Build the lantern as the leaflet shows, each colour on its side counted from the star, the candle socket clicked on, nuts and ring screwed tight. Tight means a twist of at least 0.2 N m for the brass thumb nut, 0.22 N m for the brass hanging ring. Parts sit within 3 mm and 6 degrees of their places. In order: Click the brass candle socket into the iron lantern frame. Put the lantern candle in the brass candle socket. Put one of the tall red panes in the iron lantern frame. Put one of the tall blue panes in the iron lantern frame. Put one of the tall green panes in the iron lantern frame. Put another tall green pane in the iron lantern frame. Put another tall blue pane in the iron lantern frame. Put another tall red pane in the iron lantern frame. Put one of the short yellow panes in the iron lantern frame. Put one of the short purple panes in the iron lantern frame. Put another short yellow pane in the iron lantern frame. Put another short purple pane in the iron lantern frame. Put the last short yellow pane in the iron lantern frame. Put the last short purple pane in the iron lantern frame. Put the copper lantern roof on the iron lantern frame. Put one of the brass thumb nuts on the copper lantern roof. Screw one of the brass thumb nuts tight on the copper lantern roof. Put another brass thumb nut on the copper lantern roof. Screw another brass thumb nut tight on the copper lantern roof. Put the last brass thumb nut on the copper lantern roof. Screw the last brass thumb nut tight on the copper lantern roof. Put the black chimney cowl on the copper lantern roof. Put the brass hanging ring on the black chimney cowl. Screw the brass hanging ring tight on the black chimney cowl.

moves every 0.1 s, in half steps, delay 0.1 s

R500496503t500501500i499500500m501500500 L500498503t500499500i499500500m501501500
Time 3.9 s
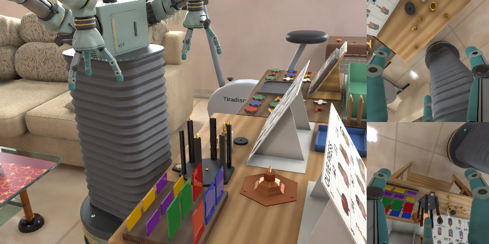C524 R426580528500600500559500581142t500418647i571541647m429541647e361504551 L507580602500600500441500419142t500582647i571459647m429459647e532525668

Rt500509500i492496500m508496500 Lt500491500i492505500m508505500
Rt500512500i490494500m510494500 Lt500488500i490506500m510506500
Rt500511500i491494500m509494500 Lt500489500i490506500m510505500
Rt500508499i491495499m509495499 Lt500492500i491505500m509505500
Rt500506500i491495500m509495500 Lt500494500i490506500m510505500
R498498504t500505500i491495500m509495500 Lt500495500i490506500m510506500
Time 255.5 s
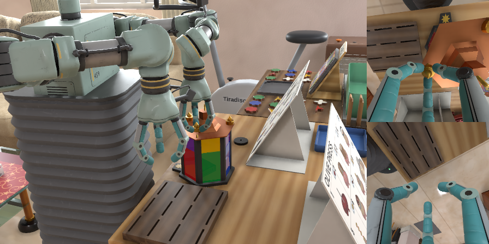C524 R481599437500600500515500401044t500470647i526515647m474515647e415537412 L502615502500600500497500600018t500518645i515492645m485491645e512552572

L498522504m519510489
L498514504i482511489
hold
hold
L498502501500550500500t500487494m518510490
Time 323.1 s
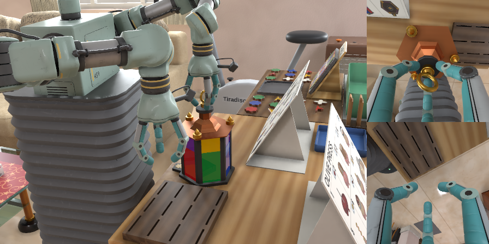C524 R481599437500600500515500401044t500470647i526515647m474515647e415538412 L509601521500600500549500413036t500526647i522487647m477487646e511528590

L498498504500342500500
L497498502500342500500
L497498502500342500500
L498498501502342499500
L498498504502342499500
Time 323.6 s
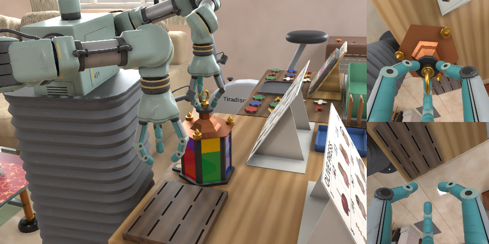C524 R481599437500600500515500401044t500470647i526515647m474515647e415538412 L509601521500600500600500491036t500526647i522487647m477487646e512530590

L497500502500342500500t500495500i496503500m504502500
L497502502499342498500
L497502502499366498500t500494500i496503500m504502500
L500500503500412500500t500496500i496502500m504503500
L500500503500482500500t500499500i499500500m502501500
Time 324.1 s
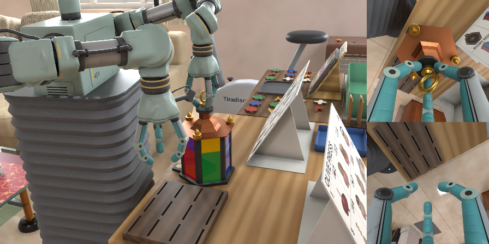C524 R481599437500600500515500401044t500470647i526515647m474515647e415538412 L509602521500600500555500584025t500520647i518490647m481489646e513534591

L500500503500558500500t500491496i489506495m510506495
L498500501500612500500t500490495i487507493m512507494
L497500502500644500500
L498498501500654500500t500490495i488508493m512506494
L498498501500658500500t500489495i487509492m514507493
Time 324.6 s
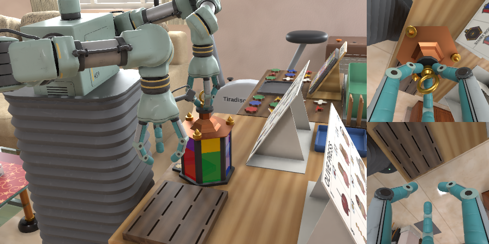C524 R481599437500600500515500401044t500470647i526515647m474515647e415538412 L509602521500600500590500545020t500518646i515490645m484491645e513532590

L498498501500658500500t500488495i486510492m515507492
L498498501500658500500
L497498502500658500500i485511491
L497498502500658500500
L497498502501660502500i486510492
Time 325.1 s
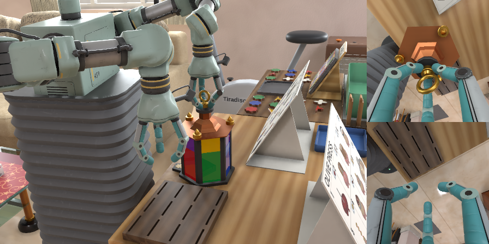C524 R481599437500600500515500401044t500470647i526515647m474515647e415538412 L509602521500600500582500442019t500517646i515491645m484491645e512529590

L497498502501660502500t500489495m514507493
L497498502501660502500
L498498504500658500500t500490495i487510492m513507493
L498498504500658500500
L498498504500658500500
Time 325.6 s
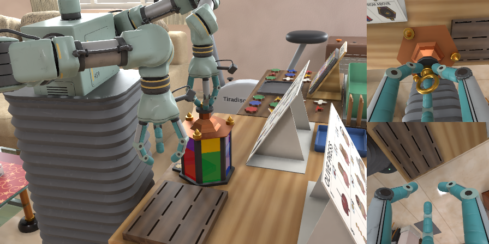C524 R481599437500600500515500401044t500470647i526515647m474515647e415538412 L509602521500600500477500403019t500517645i515491645m484491645e511527589

L498498504501658502500
L498498504501660502500
L498498504501660502500t500489495i486510492m514507492
L500498503500660500500
L500498503500658500500
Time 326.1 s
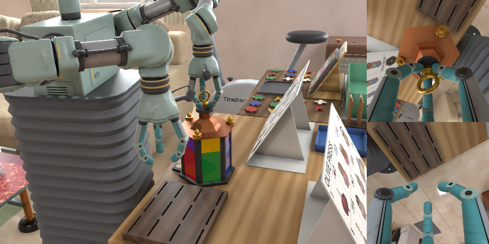C524 R481599437500600500515500401044t500470647i526515647m474515647e415538412 L509602521500600500406500465019t500517645i515491645m484491645e510525589

L500498503500658500500
L500498503500658500500
L500498503500658500500
L500498503500634500500
L500498503500588500500
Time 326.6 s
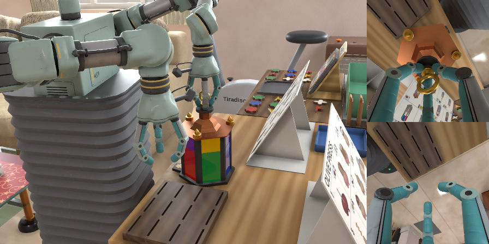C524 R481599437500600500515500401044t500470647i526515647m474515647e415538412 L509602521500600500424500566019t500517645i515491645m484491645e510524589

hold
hold
hold
hold
Lt500491496i490508494m511505494
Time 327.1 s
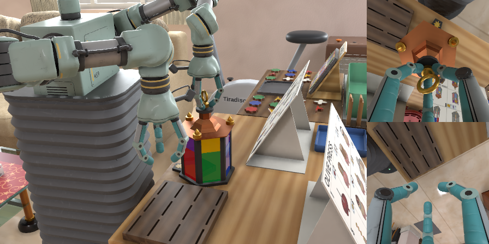C524 R481599437500600500515500401044t500470647i526515647m474515647e415538412 L509602521500600500445500584021t500518646i516490646m483491645e510524589

Lt500497499i496503498m504502498
Lt500501500i501500500m499500500
Lt500502500i502499500m498499500
Lt500503500i503498500m497498500
L497498502t500504500i503498500m497498500
Lt500504500i503498500
Li503498500
L497498502500492500500t500502500
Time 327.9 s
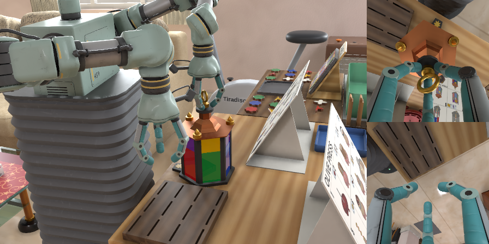C524 R481599437500600500515500401044t500470647i526515647m474515647e415538412 L509602521500600500445500584030t500523646i520488645m480489645e510524589

L497494502500452500500i501499500
L498492504500406500500
L500492503499368498500
L500494503499350498500t500501501i501500501m499499501
L498496501499344498500m498499501
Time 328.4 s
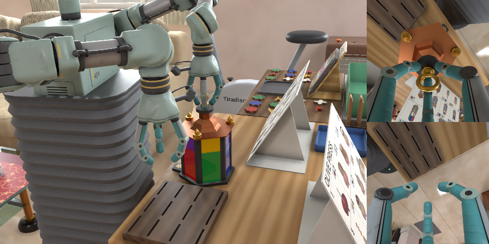C524 R481599437500600500515500401044t500470647i526515647m474515647e415538412 L509601521500600500408500539032t500524646i521487646m480489646e510524589

L497498502500342500500t500502501i502500501
L498498504500342500500m498499500
L498498504500342500500m499499500
L500498503499342498500
L500498503499342498500
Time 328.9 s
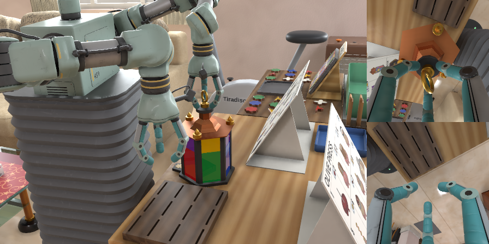C524 R481599437500600500515500401044t500470647i526515647m474515647e415538412 L509601521500600500429500429035t500526647i522487646m478487646e510525589

L497498502499342498500
L497498502500342500500
L497498502500342500500
L500498503500342500500
L500496503500342500500
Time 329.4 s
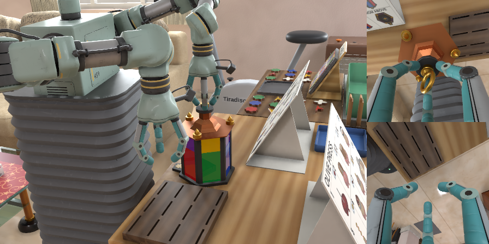C524 R481599437500600500515500401044t500470647i526515647m474515647e415538412 L509601521500600500519500402035t500526647i522487646m478487646e511527590

L498496504500342500500
L497496502499342498500
L498498504499342498500
L498498504500340500500
L498498504500340500500
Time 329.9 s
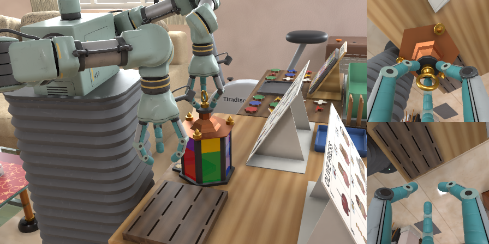C524 R481599437500600500515500401044t500470647i526515647m474515647e415538412 L509601521500600500598500481035t500526647i522487646m478487646e512529590

L498498501500342500500
L498500501500342500500t500495500i496502500m503502500
L498502501500342500500m504502500
L498502501500350500500t500495500i496502500
L498502504500390500500t500496500i496502500m504502500
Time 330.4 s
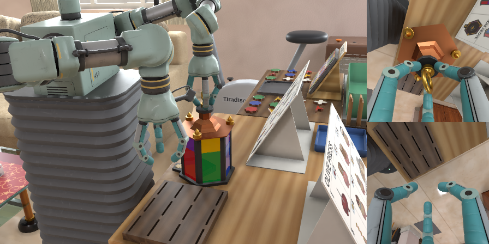C524 R481599437500600500515500401044t500470647i526515647m474515647e415538412 L509602521500600500572500570027t500521647i519489647m481489646e513532590

L498500504500444500500t500498499i497501499m502501499
L498500504500522500500t500490496i487507494m512507494
L497500502500586500500t500485493i481510490m518510490
L498498501500630500500i482511490m517510490
L498498501500650500500i484511490m518509490
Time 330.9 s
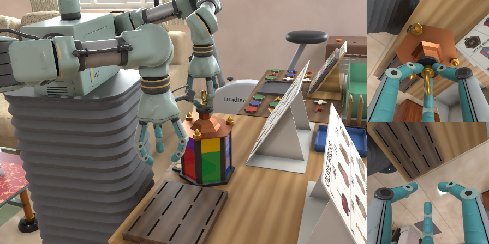C524 R481599437500600500515500401044t500470647i526515647m474515647e415538412 L509602521500600500584500554019t500517646i514490645m483492645e513532590

L498498501500656500500i486512491m518507491
L498498501500658500500t500488494i487511491m517506491
L498498501500660500500i488511492m517506492
L498498501500660500500
L497498502498660501500
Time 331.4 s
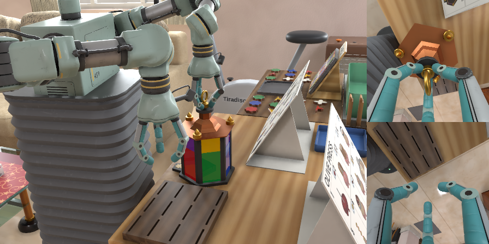C524 R481599437500600500515500401044t500470647i526515647m474515647e415538412 L509602521500600500592500461019t500517645i515490645m484491645e512529590

L497498502498658501500
L497498502501658502500
L497498502500658500500
L497498502500658500500
L498498504500658500500
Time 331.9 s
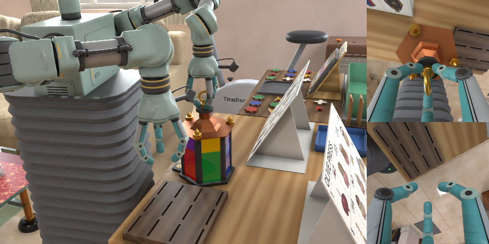C524 R481599437500600500515500401044t500470647i526515647m474515647e415538412 L509602521500600500509500400019t500517645i515490645m484491645e511527589

L498498504500658500500
L498498504500660500500t500489495i487512492m516506492
L498498504500660500500
L498498504500660500500
L500498503500658500500
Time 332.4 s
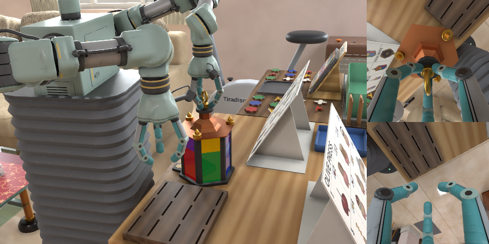C524 R481599437500600500515500401044t500470647i526515647m474515647e415538412 L509602521500600500411500455019t500517645i515490645m484491645e510525589

L500498503500658500500
L500498503500658500500
L500498503500658500500
L500498503500658500500
L500498503500652500500i488512492m516505492
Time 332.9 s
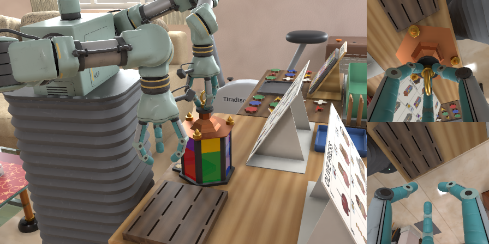C524 R481599437500600500515500401044t500470647i526515647m474515647e415538412 L509602521500600500412500548019t500517645i515491645m484491645e510524589

L500498503500612500500
hold
hold
hold
hold
